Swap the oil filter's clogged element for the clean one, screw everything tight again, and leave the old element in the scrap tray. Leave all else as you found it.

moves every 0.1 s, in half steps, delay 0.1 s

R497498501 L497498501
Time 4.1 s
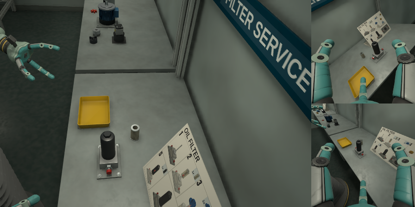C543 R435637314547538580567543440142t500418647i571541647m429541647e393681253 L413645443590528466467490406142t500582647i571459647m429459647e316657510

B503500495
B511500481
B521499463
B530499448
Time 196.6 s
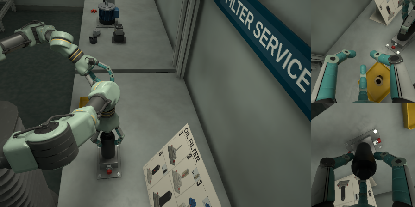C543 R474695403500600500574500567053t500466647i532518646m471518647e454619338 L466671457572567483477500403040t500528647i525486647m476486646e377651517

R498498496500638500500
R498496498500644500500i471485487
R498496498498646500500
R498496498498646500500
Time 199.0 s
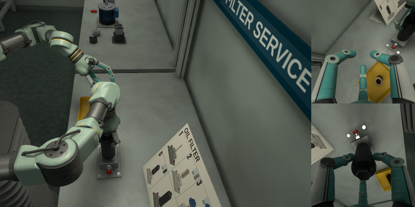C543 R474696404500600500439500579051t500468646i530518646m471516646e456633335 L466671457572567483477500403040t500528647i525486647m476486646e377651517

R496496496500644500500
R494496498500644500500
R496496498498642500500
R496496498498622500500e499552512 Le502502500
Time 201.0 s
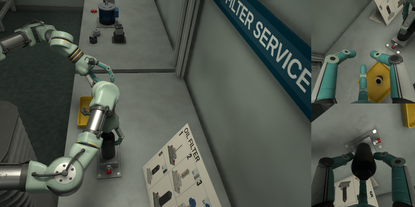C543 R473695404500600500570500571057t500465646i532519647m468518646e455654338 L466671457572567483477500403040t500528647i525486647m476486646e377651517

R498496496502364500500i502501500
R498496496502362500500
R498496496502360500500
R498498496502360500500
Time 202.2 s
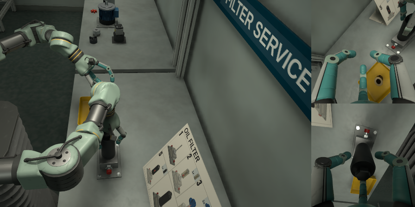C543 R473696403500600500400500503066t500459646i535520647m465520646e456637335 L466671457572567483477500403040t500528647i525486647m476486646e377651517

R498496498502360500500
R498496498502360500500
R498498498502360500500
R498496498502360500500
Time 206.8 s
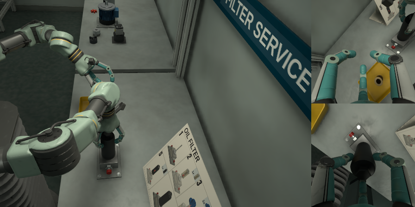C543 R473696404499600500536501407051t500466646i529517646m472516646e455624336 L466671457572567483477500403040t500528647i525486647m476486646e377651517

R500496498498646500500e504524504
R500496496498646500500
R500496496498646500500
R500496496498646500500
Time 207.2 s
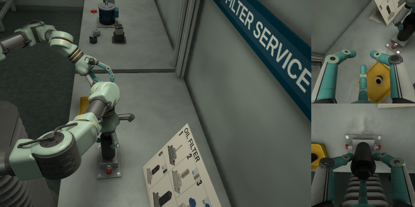C543 R473696404500600500457500410051t500466646i529517646m471515646e455626336 L466671457572567483477500403040t500528647i525486647m476486646e377651517

R500496496498646500500i475483488m527487488
R498496496498646500500
R498496496498646500500
R498496494500646500500
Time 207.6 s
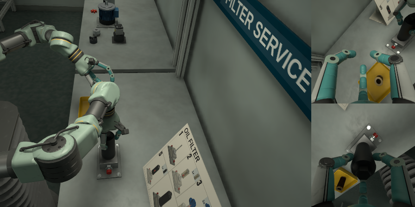C543 R473696404500600500405500470051t500466646i529517646m472516646e456629336 L466671457572567483477500403040t500528647i525486647m476486646e377651517

R498496494500646500500
R498496494500646500500
R498496494498646502500
R498496494498646502500e502532506
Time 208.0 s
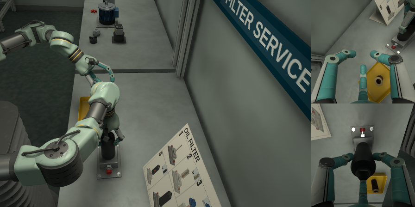C543 R474696404500600501413500549051t500466646i530517646m472516646e456633335 L466671457572567483477500403040t500528647i525486647m476486646e377651517

R496496496498646502500
R496498496498646500500
R496496496500646500500
R496496496500646500500
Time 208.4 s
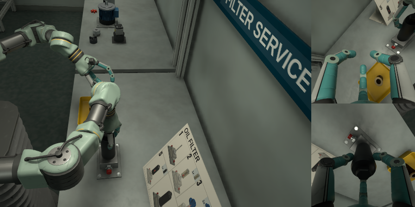C543 R474696404500600500476500597051t500466646i530517646m472517646e456637335 L466671457572567483477500403040t500528647i525486647m476486646e377650517

R494496496500644500500
R494496496498634500500
R494496498498614500500i471486487m524483488e495558514
R494496498498598500500i469489487m521479488e490586525
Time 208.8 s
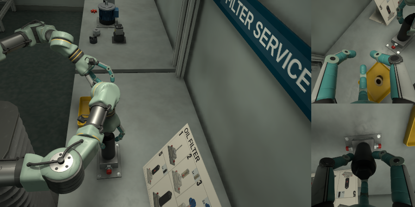C543 R474696404500600500551500586051t500467646i533512646m476521646e456642335 L466671457572567483477500403040t500528647i525486647m476486646e377651517

R494498498500586500500i468492487m519477488
R494498498502564502500i467494487m519475488
Ri466499488m517471488
Ri466503488m516469487
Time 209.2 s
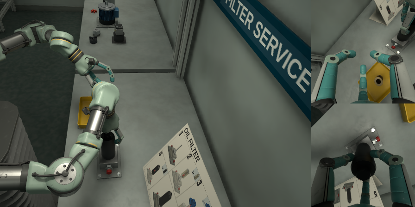C543 R473696404500600500582500557050t500467646i532506645m477525645e455655338 L466671457572567483477500403040t500528647i525486647m476486646e377650517

R498496496500508500500i467506488m515466487
Ri467507489m515465487
Ri466509488m515464486
hold
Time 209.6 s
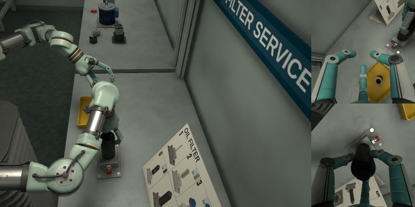C543 R473696404500600500584500555050t500468646i532507645m474524646e454657339 L466671457572567483477500403040t500528647i525486647m476486646e377651517

Ri466510488m516465486
Rt500510497i480504495m513481494 Lt500508500i506496500m494496500
Rt500501500i499500500m502498500 Lt500516500i513492500m486492500
Rt500499500i502500500m500501500 Lt500523500i520489500m480488501
Rt500497500i502501500m498501500 Lt500518500i516491500m484490500
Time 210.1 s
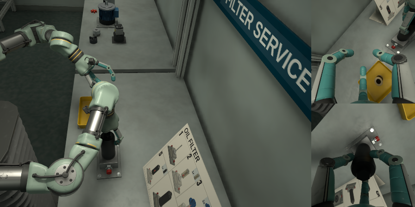C543 R473696404500600500584500554053t500467646i533507646m473524646e454657339 L466671457572567483477500403060t500539647i532481647m467481647e377651517

Rt500496500i502502500m497501500 Lm490494500
R500498498t500493500i505507500m493502500
Rt500485500i514513500m486504500
Rt500485500i512518500m485503500
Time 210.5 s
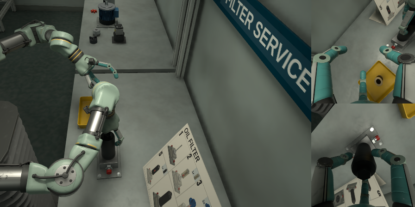C543 R474696404500600500585500553063t500461646i538511646m468526646e454657339 L466671457572567483477500403088t500553647i545474647m455474647e377651517

Ri507513500m489501500
Ri501507500m494500500
Rm497499500
hold
hold
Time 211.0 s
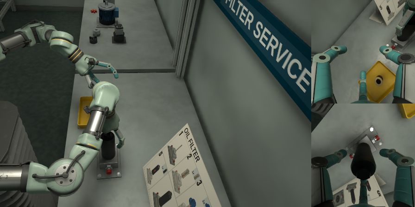C543 R474696404500600500585500553089t500448646i546526646m455527647e454657339 L466671457572567483477500403089t500553647i545474647m455473647e377651517

R498496498
R498486498500496500500
R498468498500490500500
R498444498500480500500e508446501
R498418498500472500500e510420503
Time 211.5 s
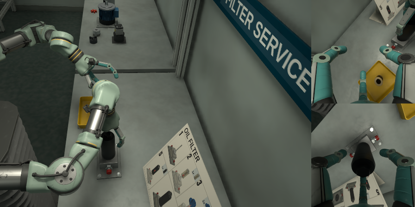C543 R474693404500600500583500555089t500448646i546526646m454526647e454656339 L466671457572567483477500403089t500553647i545474647m455473647e377651517

R501402488502466496500e511406489
R502398470505460488500e511416467
R505412440508454475500
R509436406513452461500
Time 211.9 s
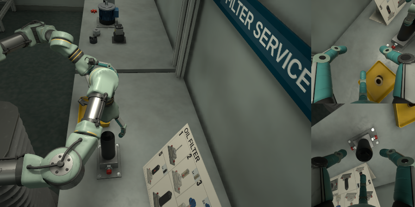C543 R474679402503600502571497571089t500448646i546526646m454526647e456643337 L466671457572567483477500403089t500553647i545474647m455473647e377651517

R513462381516452449500
R516478367514454443500
R517484363513454439500
R517484363509456436500
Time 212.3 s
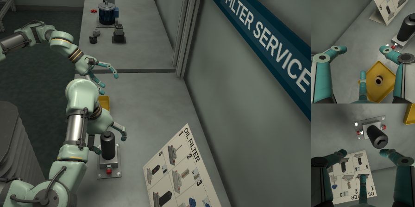C543 R478672384529595514545474585089t500448646i546526646m454526647e456641314 L466671457572567483477500403089t500553647i545474647m455473647e377651517

R514484365505458436500
R516484369501462436500
R513486383500468442500
R511488405498474452500
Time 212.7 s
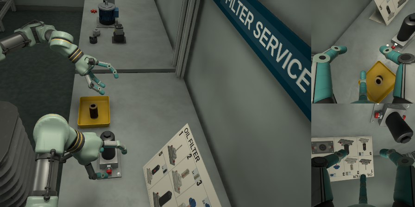C543 R482670363556578527512460591089t500448646i546526646m454526647e447648285 L466671457572567483477500403089t500553647i545474647m455473647e377651517

R505492434499482466500
R503494462498490480500
hold
hold
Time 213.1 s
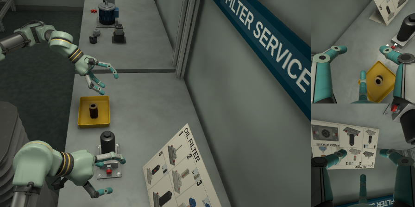C543 R483668352567567532495461592089t500448646i546526646m454526647e436653268 L466671457572567483477500403089t500553647i545474647m455473647e377651517

hold
hold
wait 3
R500498502
R500498504 L498498502
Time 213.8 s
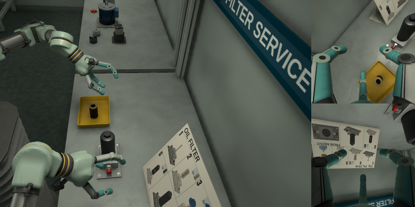C543 R483668352567567532495461592089t500448646i546526646m454526647e435653267 L466671457572567483477500403089t500553647i545474647m455473647e377651517

hold
hold
hold
hold
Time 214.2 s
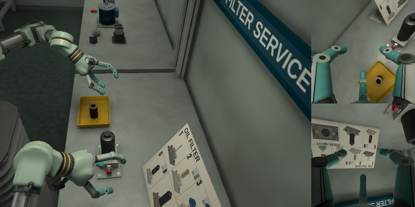C543 R484668352567567532495461592089t500448646i546526646m454526647e435653268 L466671457572567483477500403089t500553647i545474647m455473647e377651517

hold
hold
hold
hold
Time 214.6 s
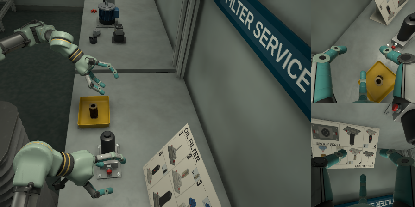C543 R483668352567567532495461592089t500448646i546526646m454526647e435653268 L466671457572567483477500403089t500553647i545474647m455473647e377651517

hold
hold
hold
hold
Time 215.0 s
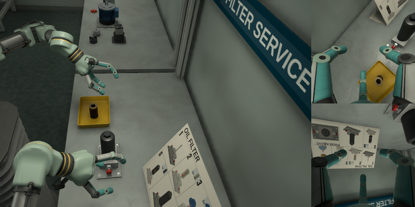C543 R483668352567567532495461592089t500448646i546526646m454526647e435653268 L466671457572567483477500403089t500553647i545474647m455473647e377651517

done
